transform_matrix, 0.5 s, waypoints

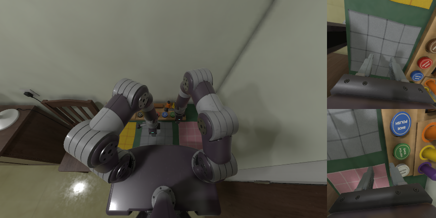R 402 -107 75, 4 -1 -100, 100 0 4, 45. L 295 69 94, -1 1 -100, 100 1 -1, 45. Base. Head 0 58. Camera 12 0 853, 53 0 -85, 0 -100 0
right matrix: 0.000 0.999 0.045 0.402 1.000 0.000 -0.015 -0.107 -0.015 0.045 -0.999 0.075; gripper: 0.045
left matrix: -0.007 1.000 -0.013 0.295 1.000 0.007 0.008 0.069 0.008 -0.013 -1.000 0.094; gripper: 0.045
base: 0.000 0.000 0.000
head: 0.002 1.010

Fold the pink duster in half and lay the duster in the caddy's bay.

right matrix: -0.002 1.000 0.007 0.322 1.000 0.002 -0.001 -0.280 -0.001 0.007 -1.000 0.060
left matrix: -0.006 1.000 -0.005 0.295 1.000 0.006 0.001 -0.095 0.001 -0.005 -1.000 0.073
